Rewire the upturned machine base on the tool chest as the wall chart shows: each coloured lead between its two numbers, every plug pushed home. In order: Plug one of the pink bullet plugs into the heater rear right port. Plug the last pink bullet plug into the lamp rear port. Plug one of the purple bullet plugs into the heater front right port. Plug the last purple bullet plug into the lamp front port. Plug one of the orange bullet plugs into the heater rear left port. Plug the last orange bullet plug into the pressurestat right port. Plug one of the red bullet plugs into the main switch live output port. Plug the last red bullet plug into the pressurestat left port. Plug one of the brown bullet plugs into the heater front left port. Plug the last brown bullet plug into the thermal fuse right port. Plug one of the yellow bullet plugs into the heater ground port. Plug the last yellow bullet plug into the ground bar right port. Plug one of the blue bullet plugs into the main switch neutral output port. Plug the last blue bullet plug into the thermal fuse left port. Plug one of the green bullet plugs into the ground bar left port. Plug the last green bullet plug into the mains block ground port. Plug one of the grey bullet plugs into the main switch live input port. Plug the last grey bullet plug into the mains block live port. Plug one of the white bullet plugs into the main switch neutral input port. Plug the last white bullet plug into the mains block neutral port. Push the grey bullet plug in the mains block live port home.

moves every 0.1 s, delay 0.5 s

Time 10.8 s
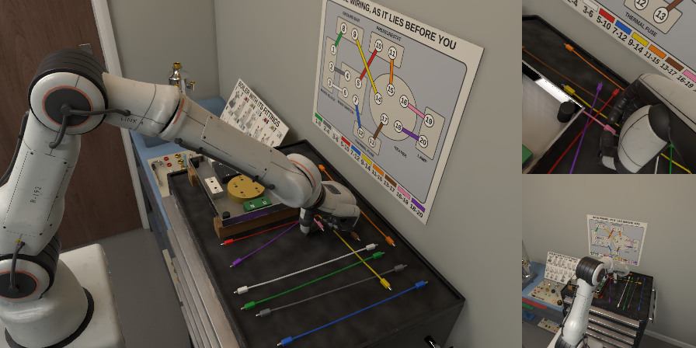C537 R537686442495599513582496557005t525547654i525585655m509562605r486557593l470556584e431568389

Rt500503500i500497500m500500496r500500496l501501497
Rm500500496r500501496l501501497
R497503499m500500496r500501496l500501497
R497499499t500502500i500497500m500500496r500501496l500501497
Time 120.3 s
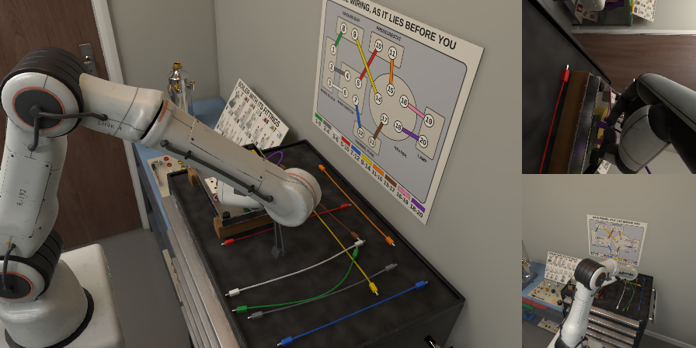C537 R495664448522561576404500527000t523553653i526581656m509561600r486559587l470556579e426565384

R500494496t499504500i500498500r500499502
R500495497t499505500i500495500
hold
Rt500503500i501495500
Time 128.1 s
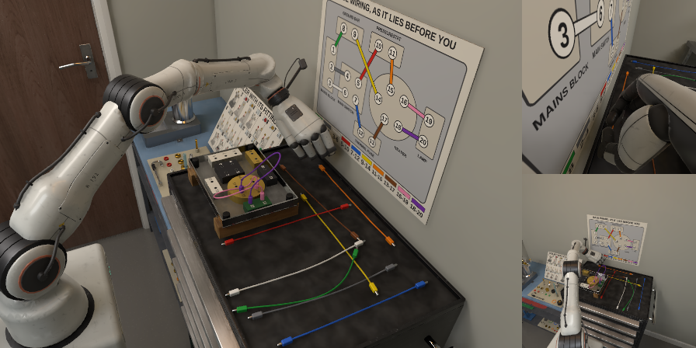C537 R546669502548586516538496408000t524553654i526580657m509562605r486557594l470556585e437599439

R499504498t500505500i500495500
R499512498
R500517499i500495500
R500514499t500500499i500499499l500500499
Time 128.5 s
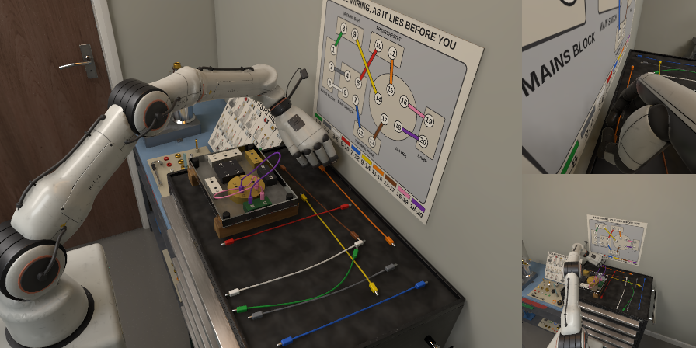C537 R548676503549586518539496408000t524553654i526580657m509562605r486557594l470556585e438602440

R497509499500500501500t500503499i501496498m500500498r500500498l500500498
R493507499499500503500t500505498i501494497m500499495r500500496l501500496
R489505499498500505500t501506498i501494497r500500496l501501496
R484504499496500508500m500500495r500500496l501501496
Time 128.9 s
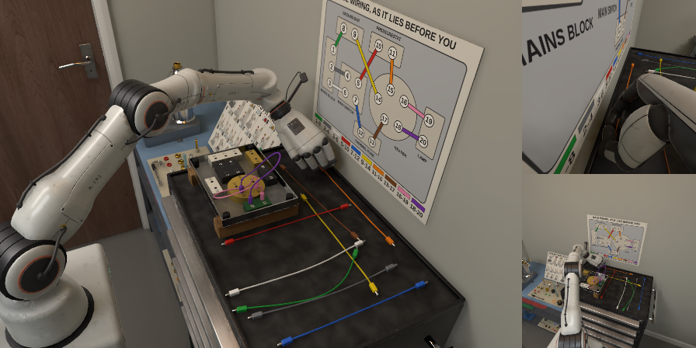C537 R548680503548586518540496408000t525557655i526577657m509561605r486557594l470556585e438603441

R481503500496500510500t499503498m500500495r500500496l501501496
R481503501496501510500t499501499i500497498r500500496
R482498501496501509500t499499500i500499500m500500496r500501496l500501497
R481498500496500510500t500499500m500501497l500501497
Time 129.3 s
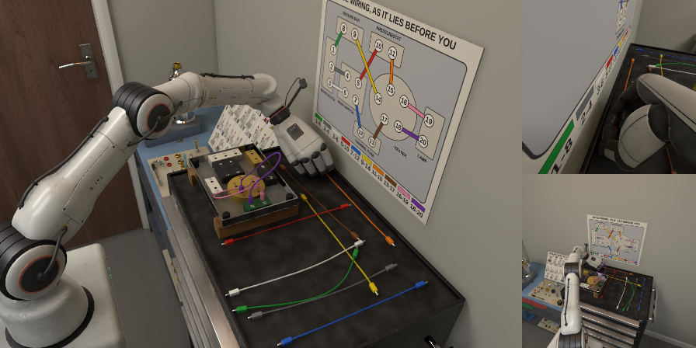C537 R546684503546587517540497408000t526559654i527575657m509561602r486557591l470556582e439604442

R481498500496500510500i500500499m500502499r499502499l500501499
R481498501496500509500m500501501l500500501
R485499500497500507500r499501501
R492500499t500502499i500498499m500500502r500500502
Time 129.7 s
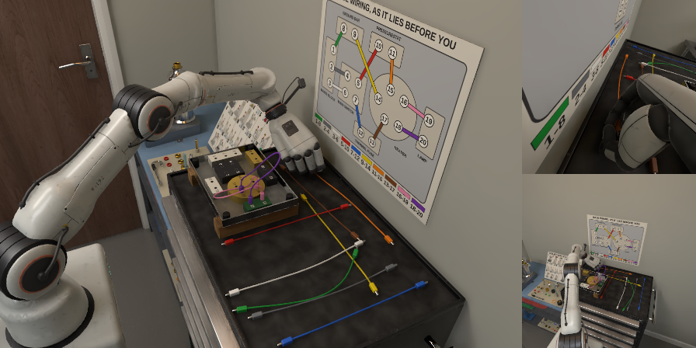C537 R538685504534593511539496408000t525558654i526575656m509561596r486557586l470557578e438606443

Rt501504498i501496498m499500500r500501500l501500500
R500500499500500501500t501505498i501495498m500501497r500501497l501500498
Rt500501500i500499500m500500496l500501497
Rm500500498l500500498
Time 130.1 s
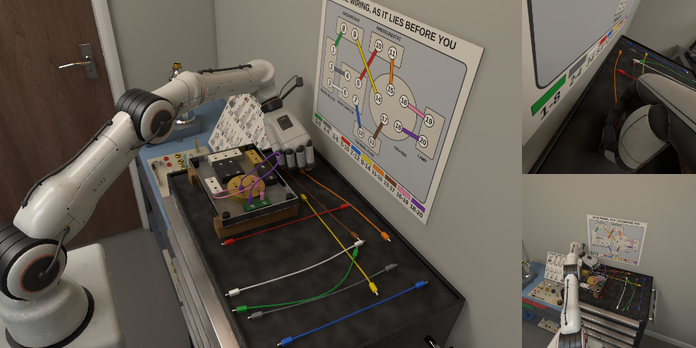C537 R530685504521598505540496408000t525557654i526576656m510562595r486559584l469558577e438610445

R499499498m500500501r500500501l501500501
R500497498m500500503r500500502l501499502
R502493498m500500503r500500502l501499502
R502486498t500499500i500501500m500500503r500499502l501499502
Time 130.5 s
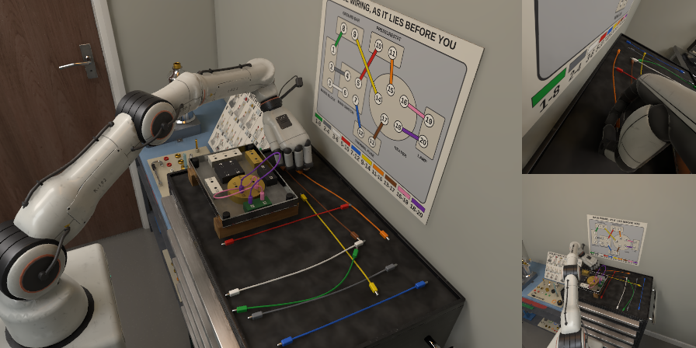C537 R529685504519598504540496408000t525558653i527575656m509563594r486559584l470558576e438611446

R501479498t500494500i500506500m500499504r500498504l501498503
R500475498500498500500t500489501i499511500m500498506r500499507l501497504
R499474498501494499500t500489501i499512500m500498506r500499507l501498504
R499477498502488499500i499508500m500499505r500500505l500500503
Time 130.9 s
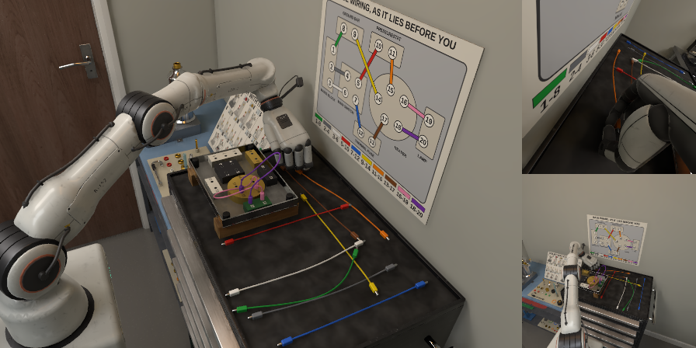C537 R529685504519598504540496408000t525558654i526576656m509562594r486559584l470558576e439611446

R498482497502482498500m499501504l500500502
R499485496503478498500l500500502
R497486496504474499500i500499500l500501502
R497486495505470499500m500501501
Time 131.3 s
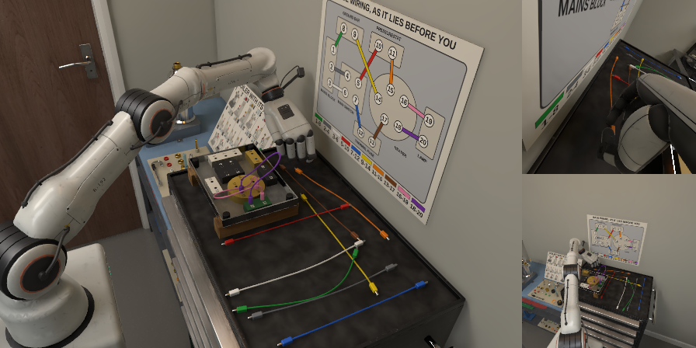C537 R529676504519598505542496409001t525550654i526584656m509561600r486557590l470555580e438610445

R496486495506467499500
R496486494506466499500
R497487494506467500500
R497489495505472501500
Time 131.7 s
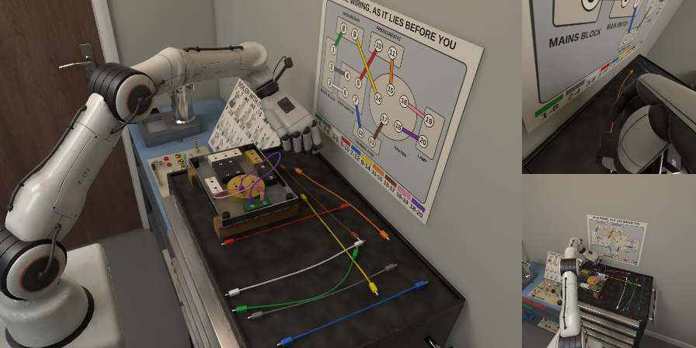C537 R529669504518597513566498425009t524545655i525590657m509561605r486557593l470554583e432592436

R498489496505473501500
R498490496505476501500
R498491495504480501500
R498492496503482501500
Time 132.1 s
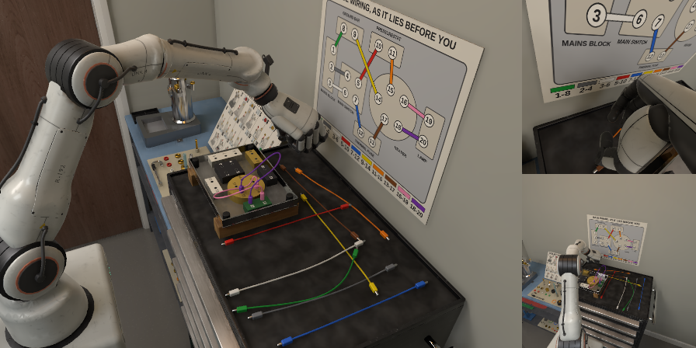C537 R528664503508596527594501466009t524545655i525589657m509562605r486557593l470556585e424574419

R499492496503482502500
R499492497504482502500
R498492497504482502500
R497491496503480503500
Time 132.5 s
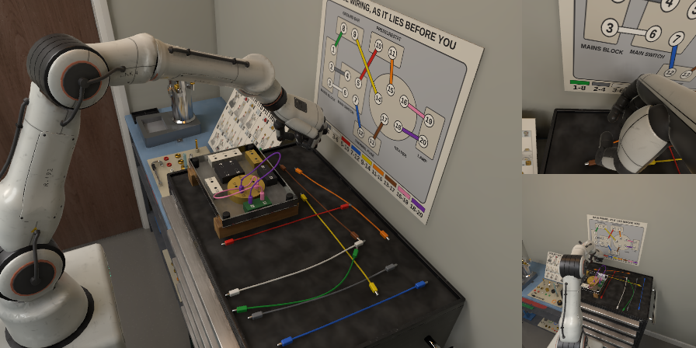C537 R526660502495594533600504504009t524545655i525589657m509562605r486557593l470556585e422569409

R497490496503479503500
R496489495503479503500
R492486486503482503500
R489486477502486503500
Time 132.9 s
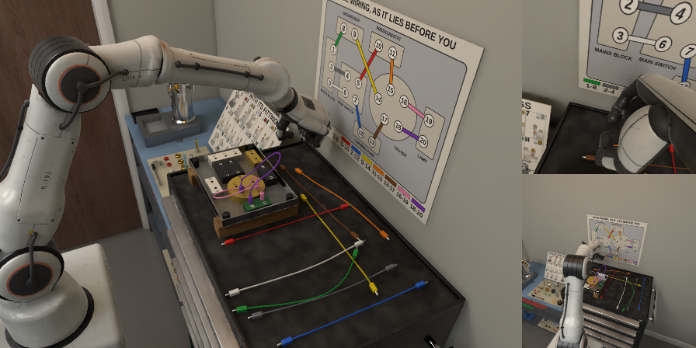C537 R525657501484593533595505531009t524545655i525589657m509562605r486557593l470556585e424569405

R500509480502492502500
R515538490
R523554498
R522551502500500501500
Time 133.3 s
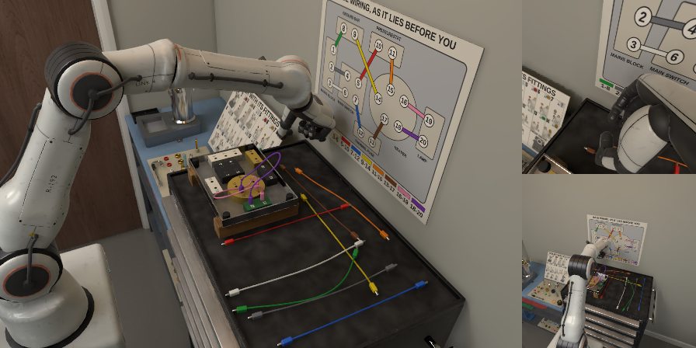C537 R522653499471591529581507558009t525545655i525589657m509562605r486557593l470556585e430571404

R516544501
R510536501
R504520500
hold
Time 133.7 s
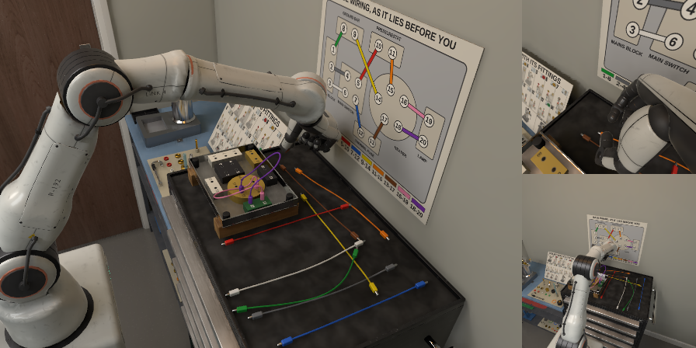C537 R525661493467590527574508566009t525545655i525589657m509562605r486557593l470556585e434573403

hold
hold
R494505506500502500500t500502500i500499500
R489509511500504500500t500501499
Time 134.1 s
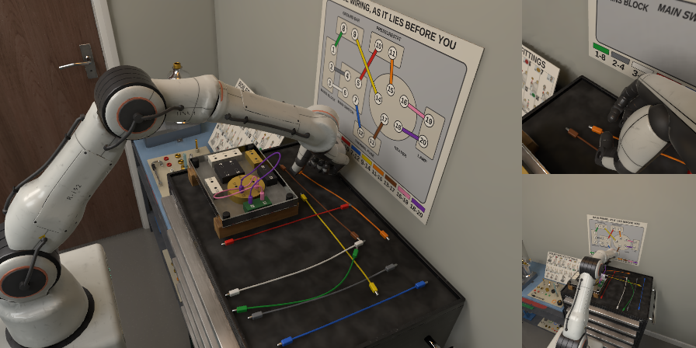C537 R531679494466590526574509567009t525545655i525589657m509562605r486557593l470556585e445582407

R490511509t500503499i500497499m500500497r500500498l501500498
R496509504500501499500t500499500i499500500m501500500r500500501l501500500
R498509501t500501500i500499499m500500499r500500499l500500499
R499506500i500499501m500500502r500500501l500500501
